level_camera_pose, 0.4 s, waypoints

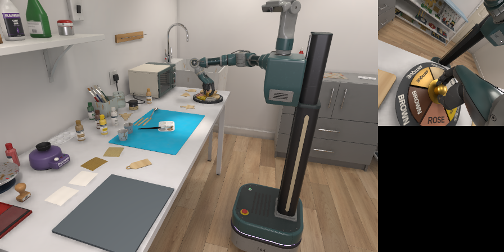R 137 510 1686, 0 100 1, 80 0 -59, 19, tips 6 31 122, 24 63 124, 6 67 125, -10 43 56, -22 42 51. Base. Camera 554, 0 41 91, 100 -1 0
R534628672500600501580500441019t500500500i500500500m500500500r500500500l500500500 B500500500

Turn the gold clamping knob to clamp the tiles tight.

R534629671500600501580501440004t513534485i497484494m499482492r500499500
